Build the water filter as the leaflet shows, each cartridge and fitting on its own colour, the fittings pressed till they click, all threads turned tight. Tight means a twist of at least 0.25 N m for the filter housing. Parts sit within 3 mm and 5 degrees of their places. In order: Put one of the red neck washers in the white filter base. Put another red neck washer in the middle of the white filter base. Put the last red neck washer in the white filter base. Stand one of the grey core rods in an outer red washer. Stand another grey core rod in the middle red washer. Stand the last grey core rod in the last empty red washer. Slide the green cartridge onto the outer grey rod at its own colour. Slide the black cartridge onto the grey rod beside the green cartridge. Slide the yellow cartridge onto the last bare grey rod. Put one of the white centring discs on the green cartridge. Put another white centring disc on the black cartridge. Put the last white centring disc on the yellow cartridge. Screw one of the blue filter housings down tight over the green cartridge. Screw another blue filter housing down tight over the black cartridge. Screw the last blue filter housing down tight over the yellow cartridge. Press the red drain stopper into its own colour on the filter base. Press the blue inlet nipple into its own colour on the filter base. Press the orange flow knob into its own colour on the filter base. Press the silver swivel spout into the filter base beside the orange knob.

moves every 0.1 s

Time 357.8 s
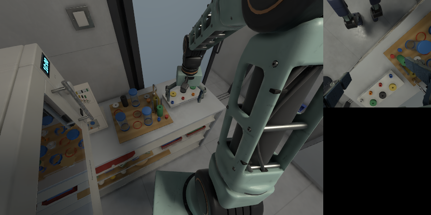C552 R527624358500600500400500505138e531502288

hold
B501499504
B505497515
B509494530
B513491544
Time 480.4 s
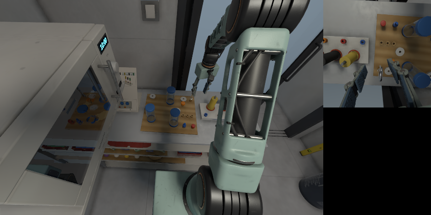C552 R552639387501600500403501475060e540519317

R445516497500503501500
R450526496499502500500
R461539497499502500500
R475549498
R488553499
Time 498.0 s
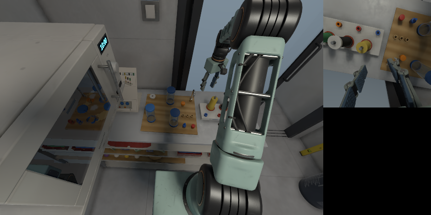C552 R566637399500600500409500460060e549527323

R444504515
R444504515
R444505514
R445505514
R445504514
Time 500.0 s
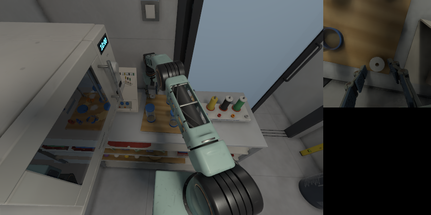C552 R483676421500600500409500460060e507574343

hold
hold
R501506500
R501511501
R500512501
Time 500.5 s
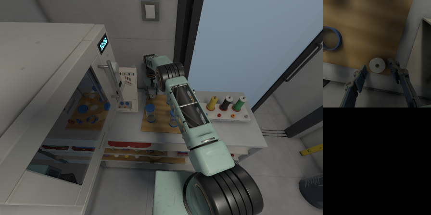C552 R483679421500600500409500460060e507576343

R500510500
R500505500
hold
hold
R500502500500500500480
hold
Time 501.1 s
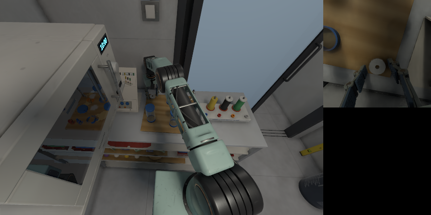C552 R483680421500600501408500460059e507577343

hold
hold
R499502499499500500497
hold
R499496499
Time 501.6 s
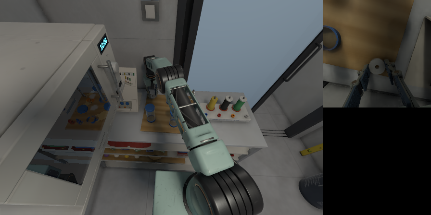C552 R483680421500600500408500460041e507578343

R499485499
R500470500
R500458501
R502451500
R506446499
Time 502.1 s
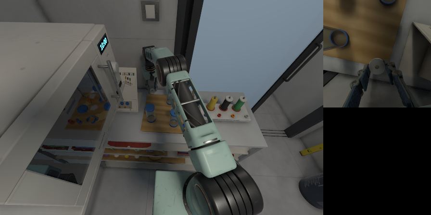C552 R483663421500600500408500460041e508566341

R515447496
R527454492
R539465489
R548476486
R552485485
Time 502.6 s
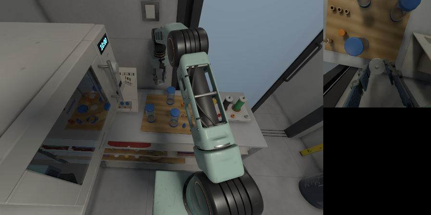C552 R500641416500600500409500460041e517543335

R553489485e522473487
R553491485
R554492484
R555492484
R554492483
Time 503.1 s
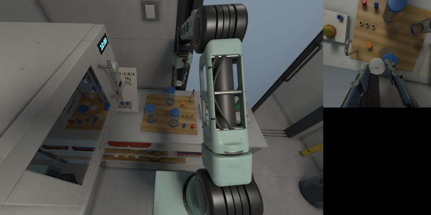C552 R530636407500600500409500460041e531530327

R553492484
R554492484
R555492484
R554492484
R553494484
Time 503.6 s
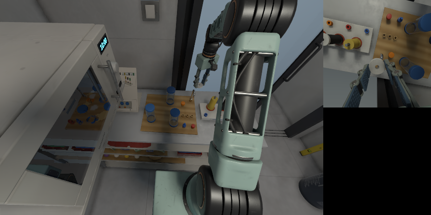C552 R559631397500600500409500459041e544524321

R554497484
R550507485500500500500
R541521488
R527529492
R514529496
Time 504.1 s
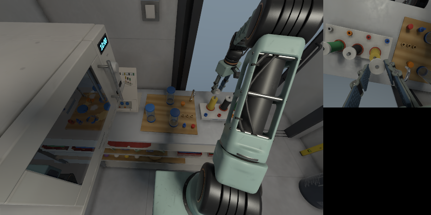C552 R583638390499600500409499459041e555526320

R504521498
hold
R500501500
hold
hold
hold
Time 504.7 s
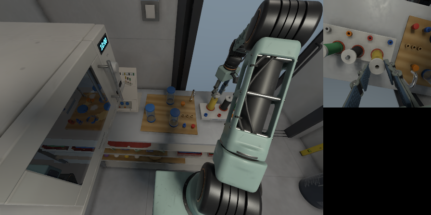C552 R584644390500600500409500459041e557528322

R500501499
R500504499
R500507499
R500509500
R500510500
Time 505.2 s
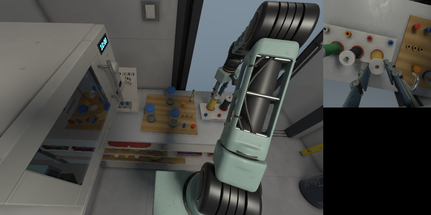C552 R584646389500600500409500459041e557529322

R500511500
R500510500
R500506500
hold
hold
hold
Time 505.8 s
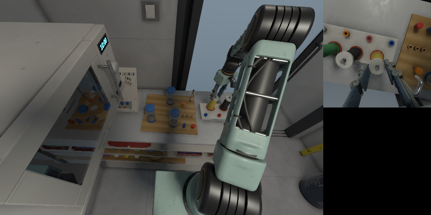C552 R584650389500600500409500459041e558530324

R500500500500500500531
hold
hold
hold
hold
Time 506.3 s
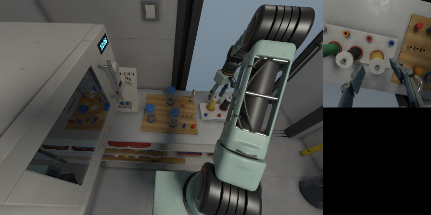C552 R584650389500600500409500459072e558530324

hold
R499494501
R497484502
R487476504
R472475507
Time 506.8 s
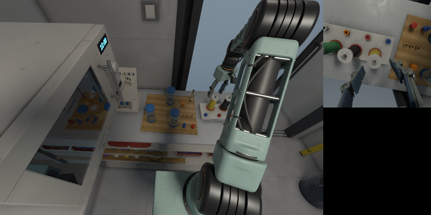C552 R582644390500600500409500459072e555528322

R459481510
R451489512
R447494513
R445496514
R446496513500500500500
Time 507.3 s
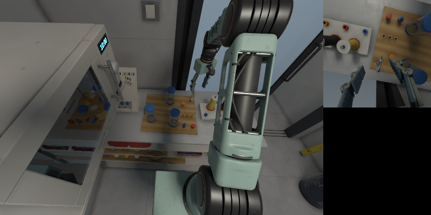C552 R552637398500600500409500459072e543525322

R446497513
R446496514
R447496514
R449501513
R453510511
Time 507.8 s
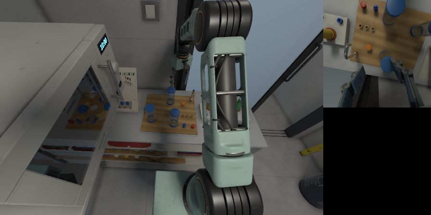C552 R524637405500600500409500460072e530529326

R465518508
R482522505e487513508
R494518502e493509506
R498509500
R500501500
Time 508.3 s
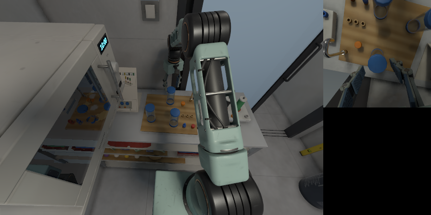C552 R516645407500600500409500460072e524535330

hold
hold
hold
R500508499
R500517499
R500519499
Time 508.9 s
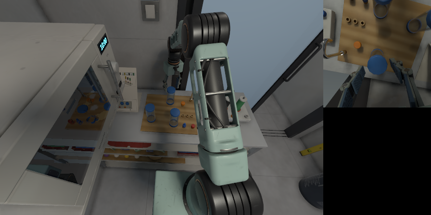C552 R516648407500600500409500459072e524536331

R500515500
R500508500
hold
hold
hold
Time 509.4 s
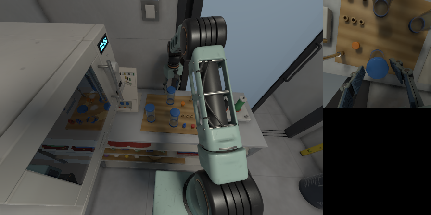C552 R516652407500600500409500459072e524538333

R500500500500500500480
hold
hold
hold
hold
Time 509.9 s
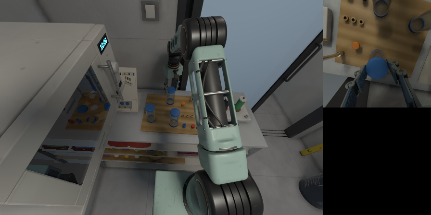C552 R516652407500600500409500459056e524538332

hold
R500494500500500500495
R500483500
R500468500
R500455501
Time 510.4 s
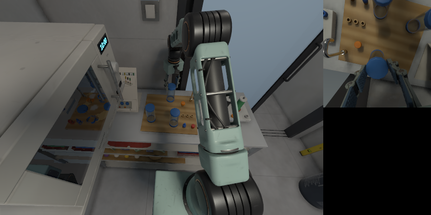C552 R516645407500600501409500459056e524534330

R503448500500499500500
R507445499500496500500
R517448497499491500500
R531455495499485500500
R544469494500479500500
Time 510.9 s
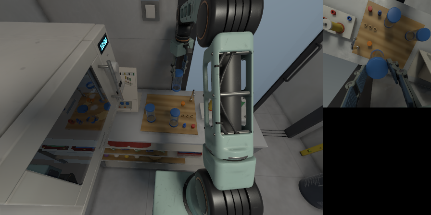C552 R526615405500600501417500444056e529524322

R552483492500475500500
R557491491500472500500
R557494491500472500500
R558495490500471500500
R558495490500471500500
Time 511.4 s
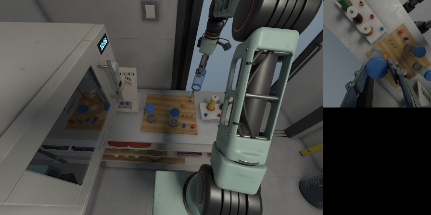C552 R557611400500600500458500409056e545520316

R558495490500472500500
R558495490500472499500
R557495490500471499500
R558495491500471500500
R557496491500472500500
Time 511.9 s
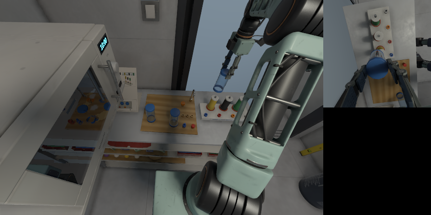C552 R586608395500600500505500400056e561521313

R558496490501471500500
R557495490501472500500
R558496490500471500500
R554504491500473499500
R549513492501476499500
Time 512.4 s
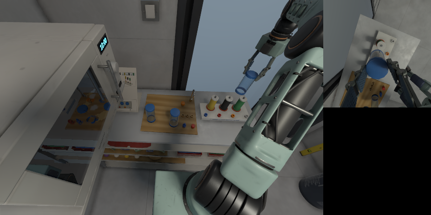C552 R620608389500600500559500419056e577530313

R536520493501482499500
R520525496500489500500
R507520499
R501509500500499499500
R500501500
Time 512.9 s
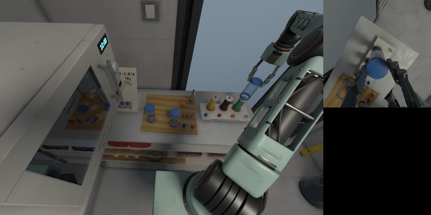C552 R628617387500600500570500429056e584536313

hold
hold
hold
R500500499
R500501499
R500506499
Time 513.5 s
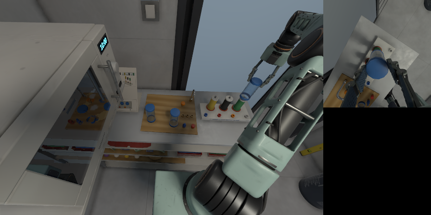C552 R628617387500600500570500428056e584536313

R500511500
R500515500500499500500
R500517500
R500523500500498500500
R500529500500497500500
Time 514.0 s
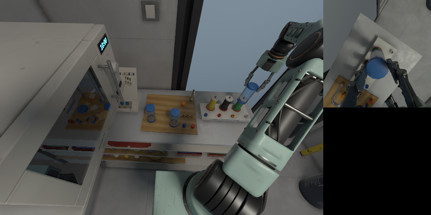C552 R628628387500600500572500430056e585538314

R500534500500497500500
R500533500501497500500e503510506
R500528499500497500500
R500520500500497500500
R500511500
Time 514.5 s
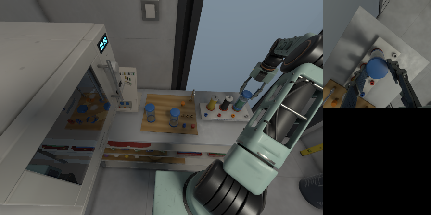C552 R628643387500600500575500434056e587543316

hold
hold
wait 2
R500500501
R500501501
R500504501
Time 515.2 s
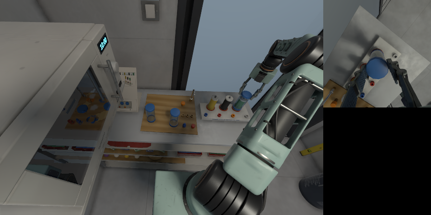C552 R628643387500600500575500434056e587544317

R500505500500504500500
R500504500500523500500
R500504500500544500500
R500504500499553500500
R500504500499555500500
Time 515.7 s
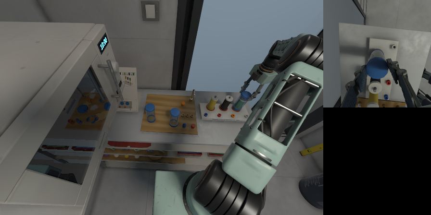C552 R629644388499600501520501402056e585544319

R500504500499556500500
R500504500499556500500
R500504500499555500500
R500504501498555500500
R500504501498556500500
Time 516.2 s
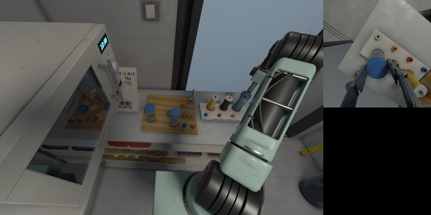C552 R629644388500600501425501434056e579543322

R500503501499555500500
R500503501499556501500
R500503501499555501500
R500503501499555501500e489507511
R500503501499554501500
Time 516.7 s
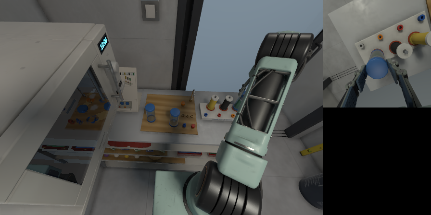C552 R628644387501600500405501531056e573544327

R501503501500556501500
R501503501500556500500
R501503501500555500500
R501503501500556500500
R501503501500556500500
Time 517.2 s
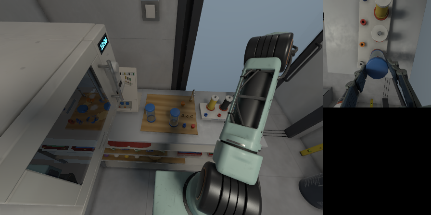C552 R628644388500600500480500598056e569547331

R501503501500555500500
R501503501500556499500
R501503501500555499500
R501503501500555499500
R501503500500555500500e490510509
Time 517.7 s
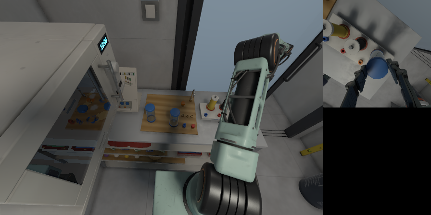C552 R628644388500600500567500574056e565550334

R501503500499555500500
R500503500499556499500
R500503500499555500500
R500503500499556500500
R500503500499555500500
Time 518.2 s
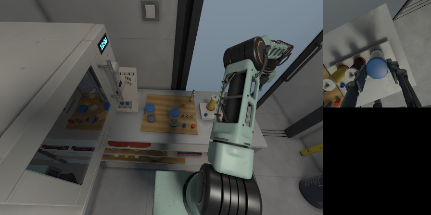C552 R628644388499600500598501478056e560554338

R500503500499551500500
R500502500500532500500
hold
R500502501500502500500
hold
hold
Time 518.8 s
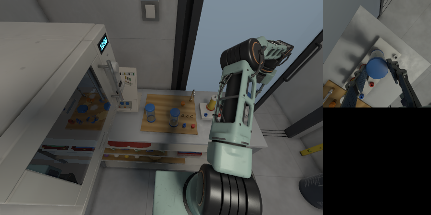C552 R628644388499600501576501435056e559556339

R500503500499500500512
hold
hold
hold
R500499500500497499500
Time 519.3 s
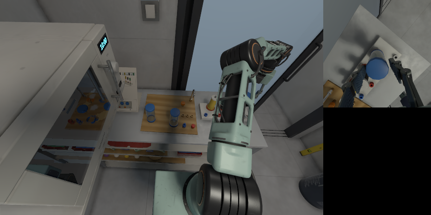C552 R628645387500600500576500435068e559556339

R500499500500477500500
R500500500500456500500
R501500500501448500500e504494497
R500500500500447501500
R500500500500446500500
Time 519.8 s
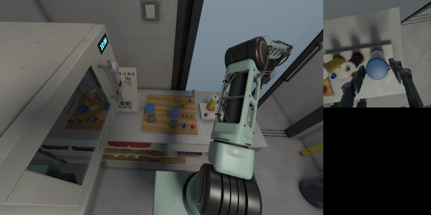C552 R628645387500600500599500515068e561554337

R500500500500446500500
R500500500500446500500
R501500500500447501500
R500500500500446501500
R500500500500446500500
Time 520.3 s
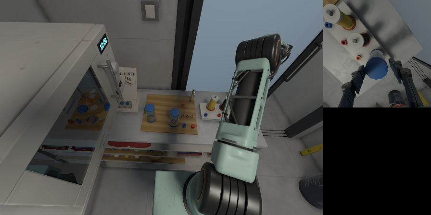C552 R628645388500600500547500588068e565550334

R499500500500446500500
R500500499500446500500
R500500500500446501500
R500500500500446501500e507497495
R500500500500446500500
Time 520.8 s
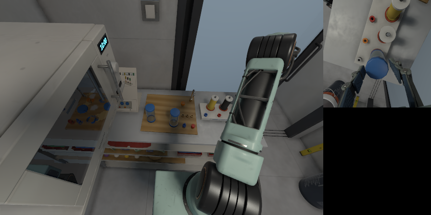C552 R628645387500600500439500579068e569547330

R500500500500447500500
R500500500500446500500
R501500500500446501500
R500500500500446501500
R500500500500446500500
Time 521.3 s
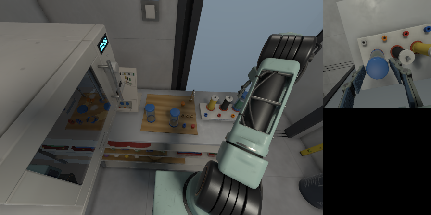C552 R628645388500600500401500489068e575545326

R499500500501446500500
R500500500501445501500
R501500499500446500500
R500500500500446500500
R499500500500446500500
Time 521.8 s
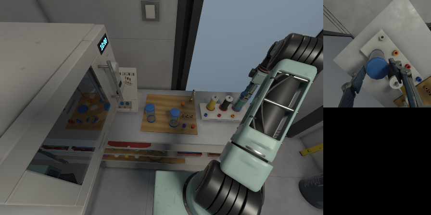C552 R628645388500600500459500409068e581544322

R500500500500445500500
R500500500500446501500
R500500500501446501500e508501494
R500501499501446500500
R499500500501451500500
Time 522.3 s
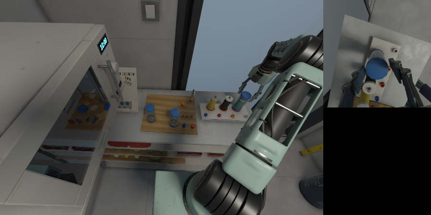C552 R628645387500600500558500418068e585544318

R500500500500469500500
R501500500500490500500
hold
R500500500500500500500
hold
R499501500500500500484
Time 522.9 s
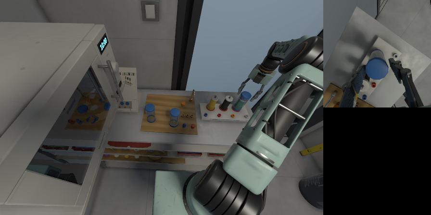C552 R629645387500600500572500430068e587545317

hold
hold
hold
hold
R500499500500500500495
R500499500500504500500
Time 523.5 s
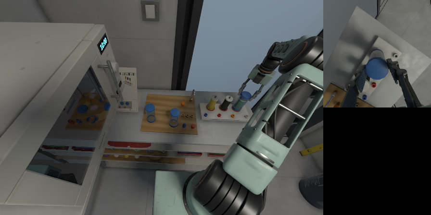C552 R628645387500600500572500430056e587545317

R501500500500522500500
R501500500500542500500
R501500500500550500500
R501500499499551500500
R501499499499553500500
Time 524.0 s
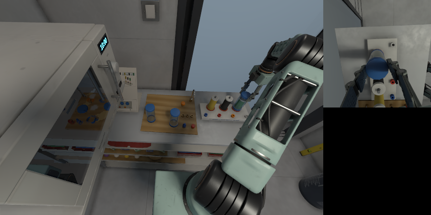C552 R628645387500600501507501400056e583544320

R501499499499552500500
R501499499499552500500
R501499498499552500500
R500499498499551500500
R500499498498552500500
